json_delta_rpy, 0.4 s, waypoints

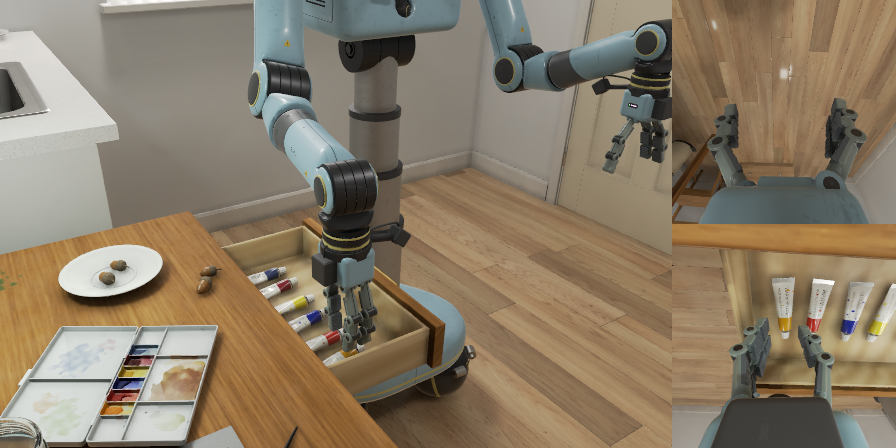R 526 -405 54, 0 1 -100, -100 -9 0, 38. L 501 241 172, 0 0 -100, 0 100 0, 104. Camera 1124 -780 589, -76 46 -45, 52 86 0

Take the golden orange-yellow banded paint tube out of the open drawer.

{"right": {"position": {"x": -2.0, "y": -0.8, "z": -44.3}, "rotation": {"roll": -0.2, "pitch": -0.2, "yaw": 2.9}}, "left": {"position": {"x": 0.1, "y": 0.1, "z": -0.4}}}
